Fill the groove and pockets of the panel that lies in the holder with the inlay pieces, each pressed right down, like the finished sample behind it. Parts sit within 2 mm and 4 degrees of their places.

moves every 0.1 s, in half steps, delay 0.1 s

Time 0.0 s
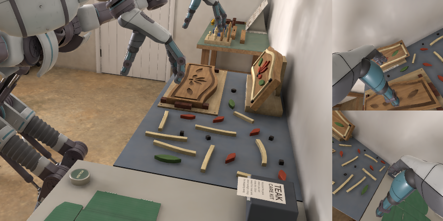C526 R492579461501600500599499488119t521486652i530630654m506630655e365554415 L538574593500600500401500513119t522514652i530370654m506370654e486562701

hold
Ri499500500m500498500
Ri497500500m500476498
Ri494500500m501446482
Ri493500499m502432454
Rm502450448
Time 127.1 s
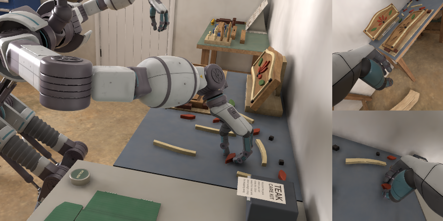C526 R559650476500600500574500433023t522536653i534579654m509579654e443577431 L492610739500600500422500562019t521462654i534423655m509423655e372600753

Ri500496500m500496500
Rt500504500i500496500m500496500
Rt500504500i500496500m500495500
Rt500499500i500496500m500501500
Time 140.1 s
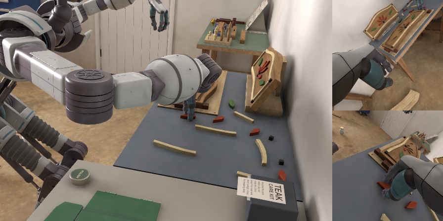C526 R529649544501600500497500600017t521536654i534574655m510573655e455588439 L492610739500600500422500562019t521462654i534423655m509423655e372600753

Ri499496499m499497499
Rm500497499
R502500501
hold
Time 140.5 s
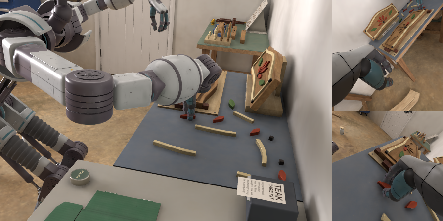C526 R529650543501600500497500600015t521538653i533574655m509574654e455588439 L492609739500600500422500562019t521462654i534423655m509423655e372600753

R500500500
hold
hold
R500494500
R500486500
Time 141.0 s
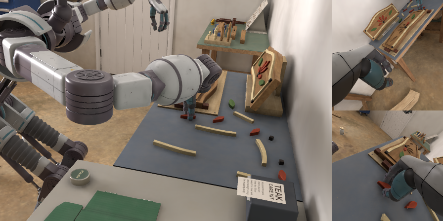C526 R529650544501600500497500600015t521538653i533574655m509574654e455588439 L492609739500600500422500562019t521462654i534423655m509423655e372600753

R500476500
R500464503500502500500
R503442518498506499500e505470504
R508430540500514497500e513458513
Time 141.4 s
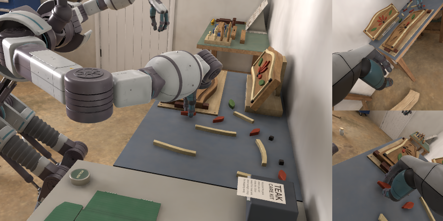C526 R529644544501600500498500600015t521538653i533574655m509574654e455586439 L493609739500600500422500562019t521462654i534423655m509423655e372600753

R516448578499526494500e527456527
R522474609498536493500t500508499e543454546
R524496626496544492500e553448562
R528498629498550490500e556434574
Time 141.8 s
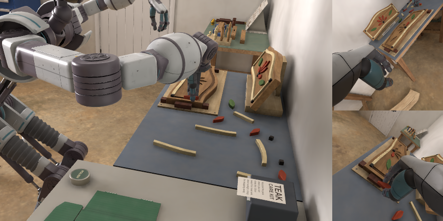C526 R532634559504600499516500599015t521538653i533574655m509574654e461577445 L492609738500600500422500562019t521462654i534423655m509423655e372600753

R525502627497550487500
R523502623497550487500e560456594
R524500626497548487500e567486607
R527502628496548489500e569490624
